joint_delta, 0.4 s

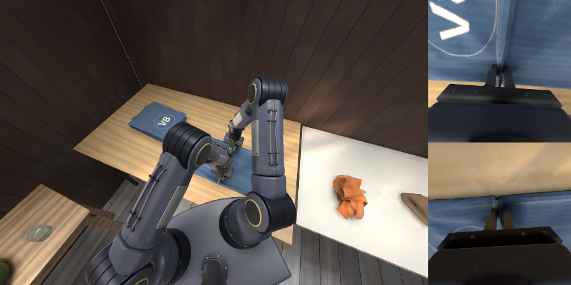R joints 6 53 -16 98 -15 25 40, 464 -301 16, 0 0 -100, -67 -75 0, 13. L joints -58 76 -9 91 -7 29 19, 311 -168 17, 0 0 -100, -67 -74 0, 13. Torso joints 587. Base. Head -20 55. Camera 40 -26 790, 54 -19 -82, -34 -94 0

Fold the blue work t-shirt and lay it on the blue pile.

R502501501501500497499495 L500503500499500499500495 B500500500
